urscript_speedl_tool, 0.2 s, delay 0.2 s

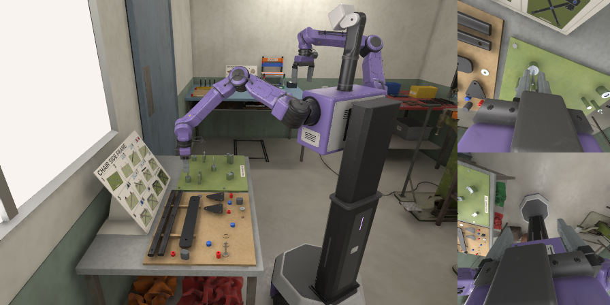R 388 238 1455, 0 100 0, 88 0 47, 94. L -202 616 1161, 0 100 0, -17 0 99, 18. Base. Camera 702, 0 41 91, 100 -1 0

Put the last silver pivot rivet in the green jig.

speedl(in_tool([0.000, 0.000, 0.000, 0.00, 0.00, 0.00]), a=5) # right
rq_move(0) # right
speedl(in_tool([-0.018, -0.105, -0.077, 0.00, 0.00, 0.00]), a=5) # left
rq_move(199) # left
set_base([0.000, 0.000, 0.00])
